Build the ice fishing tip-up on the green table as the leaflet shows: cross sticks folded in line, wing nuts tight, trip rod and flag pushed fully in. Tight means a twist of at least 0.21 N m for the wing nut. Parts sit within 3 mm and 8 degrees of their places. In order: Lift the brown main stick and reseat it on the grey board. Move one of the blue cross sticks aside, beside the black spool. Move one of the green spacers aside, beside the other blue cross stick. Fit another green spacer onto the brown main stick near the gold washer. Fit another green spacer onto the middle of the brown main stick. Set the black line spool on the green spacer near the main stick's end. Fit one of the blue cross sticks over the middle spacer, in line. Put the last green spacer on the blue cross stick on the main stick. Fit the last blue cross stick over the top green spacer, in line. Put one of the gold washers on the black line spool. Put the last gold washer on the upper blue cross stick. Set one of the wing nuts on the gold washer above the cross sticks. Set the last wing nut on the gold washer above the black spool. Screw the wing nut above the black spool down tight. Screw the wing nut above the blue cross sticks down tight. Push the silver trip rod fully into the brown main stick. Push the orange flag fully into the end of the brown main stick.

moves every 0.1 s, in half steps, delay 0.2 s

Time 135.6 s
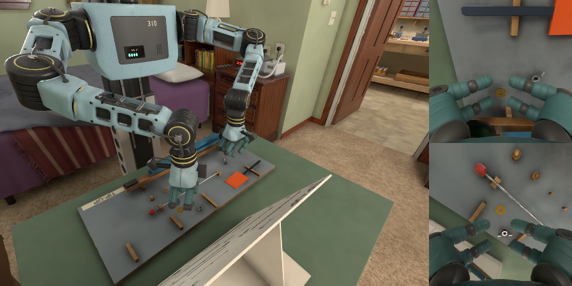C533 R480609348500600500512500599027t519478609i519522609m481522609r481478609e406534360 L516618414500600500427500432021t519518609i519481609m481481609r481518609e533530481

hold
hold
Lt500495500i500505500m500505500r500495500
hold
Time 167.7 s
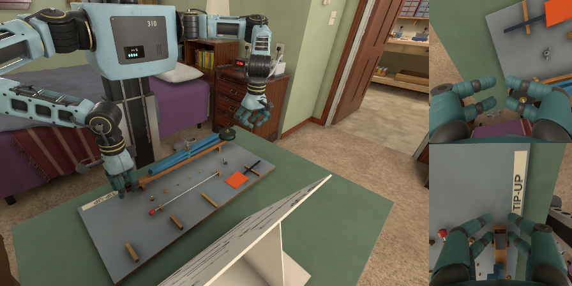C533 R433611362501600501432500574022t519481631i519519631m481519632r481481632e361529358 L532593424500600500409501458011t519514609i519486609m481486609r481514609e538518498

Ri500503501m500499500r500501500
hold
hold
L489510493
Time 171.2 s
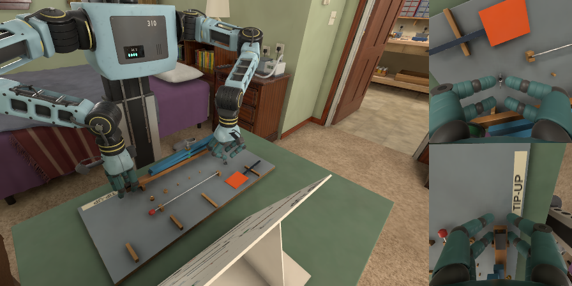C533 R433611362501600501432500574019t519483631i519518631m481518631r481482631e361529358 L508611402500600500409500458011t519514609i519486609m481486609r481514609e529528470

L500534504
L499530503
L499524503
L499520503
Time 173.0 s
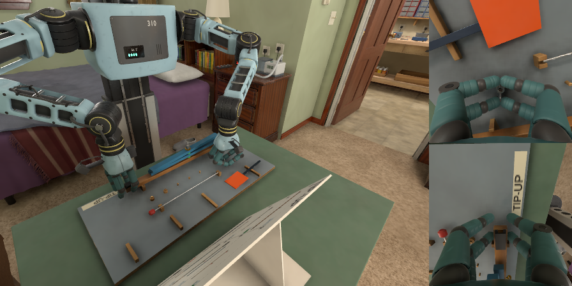C533 R433611362501600501432500574019t519483631i519518631m481518631r481482631e361529358 L508619402500600500409500458000t519507610i519492610m481493609r481507609e527532469

Rr500509497
L501492502i500501499m500501499r500499499
L501484502
Rm500491497 L501476502t500500499
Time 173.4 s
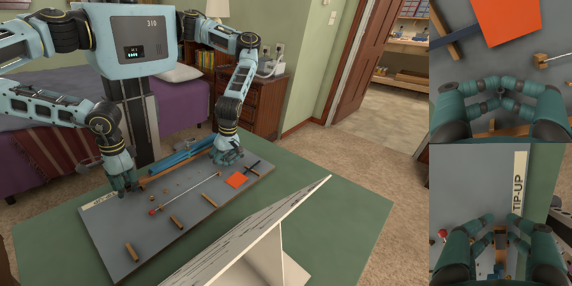C533 R433611362501600501432500574019t519483631i519518631m481518631r481482631e361529358 L508620402500600500409500458000t519507609i519493608m481493608r481507608e527532469

L499474503
L498468507500488500500
L501458513500464500500
L502452523500432500500
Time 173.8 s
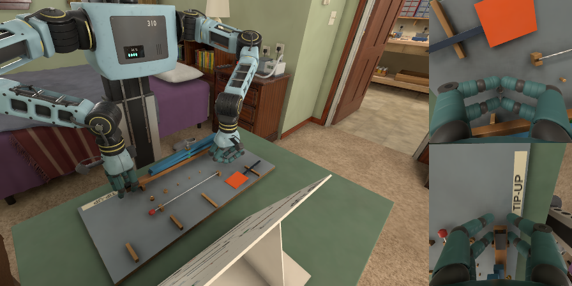C533 R433611362501600501432500574019t519483631i519518631m481518631r481482631e361529358 L508616402500600500410500457000t519508608i519493608m481493608r481507608e528531470

L503454535500402500500
L503460542500382500500
L504468545500370500500t500498499i500502499
L502474546501366502500e517488539
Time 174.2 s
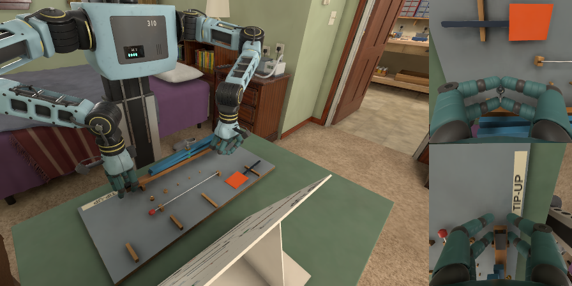C533 R433611362501600501432500574019t519483631i519518631m481518631r481482631e361529358 L509609406500600499433500426000t519508608i519493608m481493608r481507608e531527473

L502480546501366502500
L502482546503366501500t500499500
L505482547503366501500
L505484547503366501500
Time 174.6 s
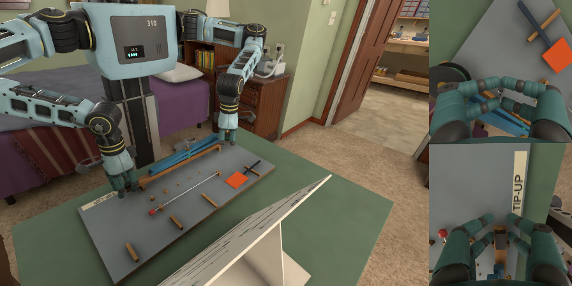C533 R433611362501600501432500574019t519483631i519518631m481518631r481482631e361529358 L509604413500600499503499400000t519507608i519493608m481493608r481507608e534525481

Rm500490497r500510497 L504484545500366500500
L502484546500366500500e509494541
L502484546500366500500
L504482544501374502500
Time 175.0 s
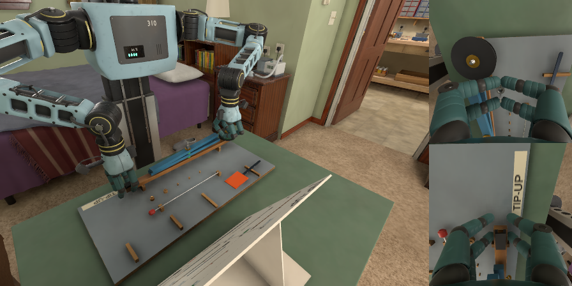C533 R433611362501600501432500574019t519483631i519518631m481518631r481482631e361529358 L510602420500600500572500430000t519507609i519493608m481493608r481507608e536525488

L503482535501394502500
L502484527501422502500
L499490515502456499500
hold
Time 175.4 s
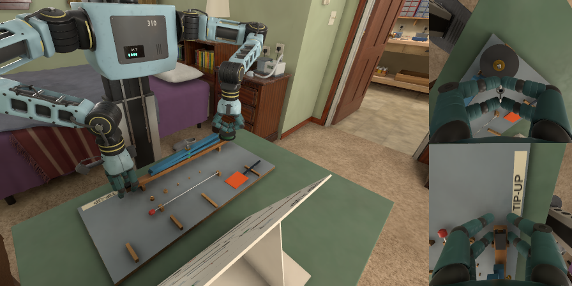C533 R433611362501600501432500574019t519483631i519518631m481518631r481482631e361529358 L511599427500600499600500492000t519507609i519493608m481493608r481507608e537524496

L499498503
Li500501499
hold
Lm500501500
hold
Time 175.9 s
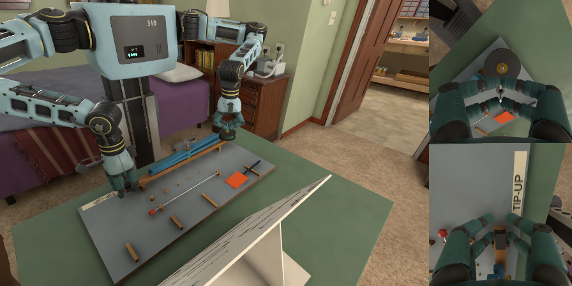C533 R433611362501600501432500574019t519483631i519518631m481518631r481482631e361529358 L511598428500600500600500505000t519507609i519493608m481493608r481507608e537524497

hold
hold
hold
L501502519
L502506533497500499500
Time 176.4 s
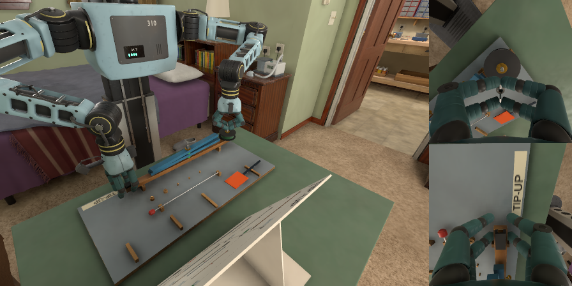C533 R433611362501600501432500574019t519483631i519518631m481518631r481482631e361529358 L511598428500600500600500505000t519507609i519492608m481493609r481507608e537524497

L502514538
Rm500489497 L501520532
Rr500511496 L501518519500502500500
hold
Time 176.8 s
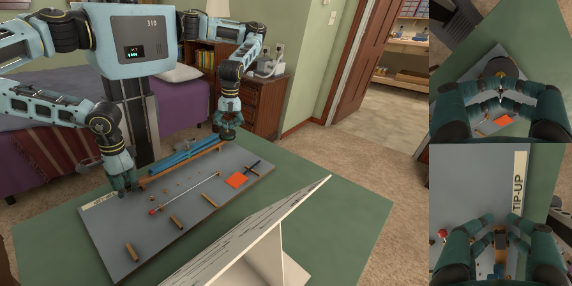C533 R433611362501600500432500574019t519483631i519518631m481518631r481482631e361529358 L511599432501600499600499505000t519507609i519492608m481493609r481507608e538525501

hold
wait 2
L498500501499500498500
L498502501
L498506501
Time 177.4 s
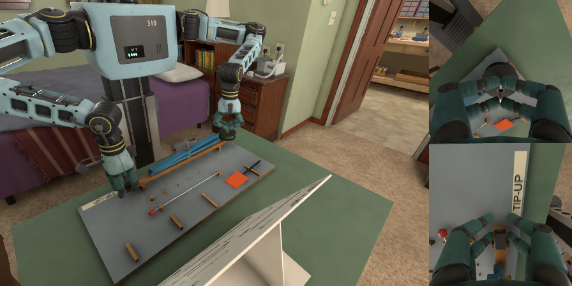C533 R433611362501600501432500574019t519483631i519518631m481518631r481482631e361529358 L511601434501600499600499504000t519507609i519492608m481493609r481507608e538525503

L499510503
L501510502
L501508502
hold
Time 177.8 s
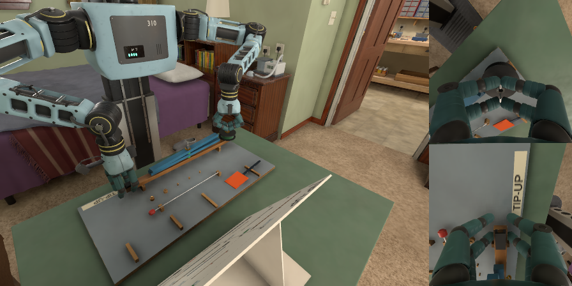C533 R433611362501600501432500574019t519483631i519518631m481518631r481482631e361529358 L511602434502600499600498504000t519507609i519492608m481493609r481507608e538526503

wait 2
Rm500489496 L499498503m500501499
L499496503t500500499i500501500r500500499
Lt500501500i500499500m500499500r500501500
L499492503t500503500i500497500m500496500r500503500
L499480503500504500500t500505500i500494500m500494500r500505500
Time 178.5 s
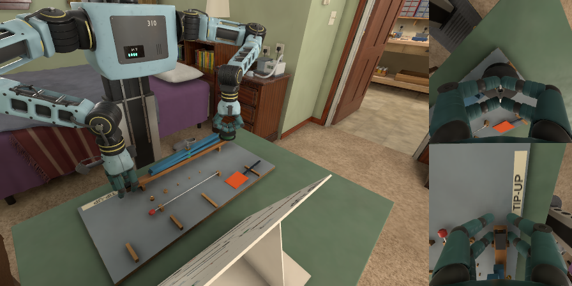C533 R433611362501600501432500574019t519483631i519518631m481518631r481482631e361529358 L511603434502600499600499504000t519507609i519492609m481493609r481507608e537526502

L500466504500514500500t500506500i500494500m500493500r500506500
L505466513500548500500i500496500m500496500
L512474519503580501500e501482521
L513492523503592501500e501482521
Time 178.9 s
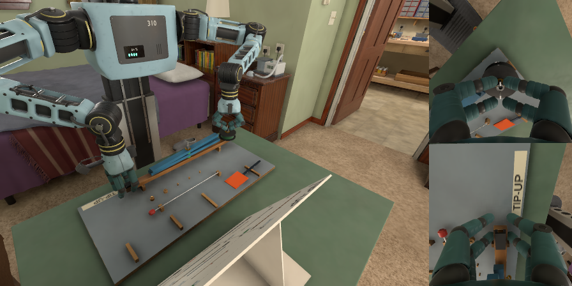C533 R433611362501600501432500574019t519483631i519518631m481518631r481482631e361529358 L511601434501600499600499501008t519512609i519487609m481488609r481512608e538525503

Rr500512496 L510504522503582501500
L506508515501554502500
L503504507500528500500
hold
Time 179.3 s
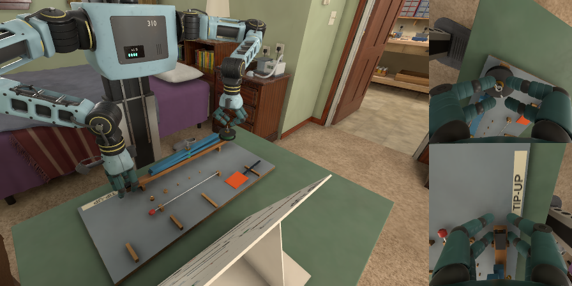C533 R433611362501600501432500574019t519483631i519518631m481518631r481482631e361529358 L513598437501600499591499458012t519514609i519486609m481486609r481514609e538522507

hold
hold
Rm500489495
hold
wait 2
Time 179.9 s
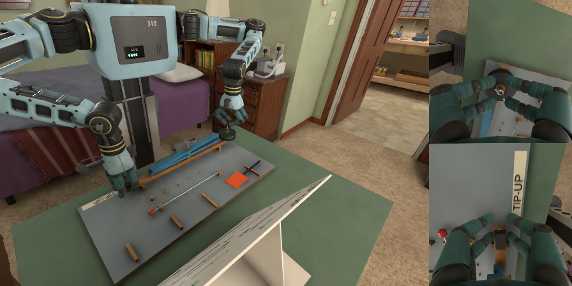C533 R433611362501600500432500574019t519483631i519518631m481518631r481482631e361529358 L514599438500600499585499447012t519514609i519486609m481486609r481514609e538522507

Rm500489496
L499500503
L499508503
L499516503503502501500
L499522503
L499520503500506500500
L504516499500540500500
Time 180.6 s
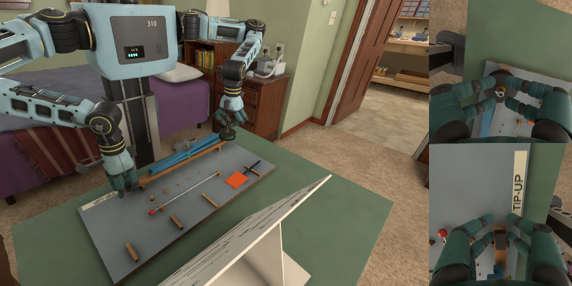C533 R433611362501600500432500574019t519483631i519518631m481518631r481482631e361529358 L514601438500600500584500446012t519514609i519486609m481486609r481514609e538523507

L508508493500584500500
Rr500512495 L510504486500618500500
Rm500489497 L510500481498634501500
L506500481498640501500e501488474
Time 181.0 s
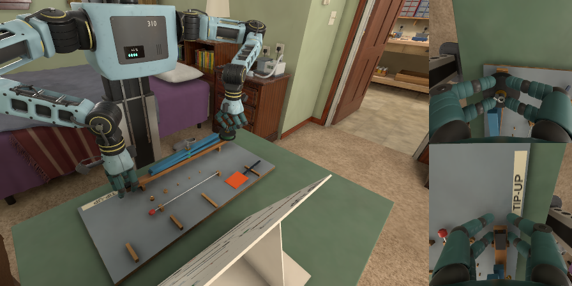C533 R433611362501600500432500574019t519483631i519518631m481518631r481482631e361529358 L514603437500600501567501425012t519514609i519486609m481486609r481514609e538524506

L503500480498640501500r500500501
Rr500512496 L497500480499640498500
L493498481499640498500
L489498483499640498500
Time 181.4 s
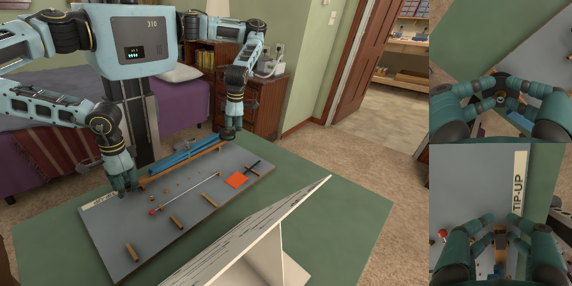C533 R433611362501600500432500574019t519483631i519518631m481518631r481483631e361529358 L516603434499600500494500400012t519514609i519486609m481485609r481515609e538522503

L485500484500640500500
Rm500488496 L482500487500640500500e499488475
L479500491500642500500
L479498495498642501500
